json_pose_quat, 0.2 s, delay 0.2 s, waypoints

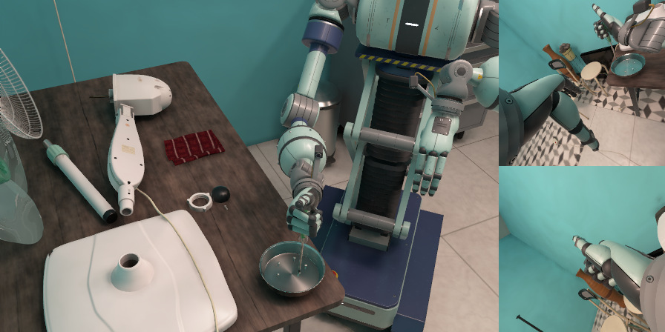R 805 -24 255, 55 83 13, 82 -56 11, 0, tips 68 94 80, 22 39 60, 5 37 57, -12 34 50. L 532 116 226, 0 0 -100, -100 0 0, 96, tips 15 12 123, 21 -106 124, 4 -106 125, -13 -107 122. Camera 1496 97 982, -71 -29 -64, -38 93 0
{"right": {"position": [0.805, -0.024, 0.255], "rotation": [0.320, -0.565, -0.344, -0.679], "gripper": 0.000, "thumb": [0.068, 0.094, 0.080], "index": [0.022, 0.039, 0.060], "middle": [0.005, 0.037, 0.057], "ring": [-0.012, 0.034, 0.050]}, "left": {"position": [0.532, 0.116, 0.226], "rotation": [0.001, -0.708, 0.706, -0.001], "gripper": 0.096, "thumb": [0.015, 0.012, 0.123], "index": [0.021, -0.106, 0.124], "middle": [0.004, -0.106, 0.125], "ring": [-0.013, -0.107, 0.122]}}

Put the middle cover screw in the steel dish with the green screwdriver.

{"right": {"position": [0.807, -0.022, 0.254], "rotation": [0.317, -0.566, -0.341, -0.680], "thumb": [0.063, 0.097, 0.080], "index": [0.022, 0.044, 0.057], "middle": [0.005, 0.043, 0.053], "ring": [-0.013, 0.039, 0.047]}, "left": {"position": [0.532, 0.115, 0.226]}}
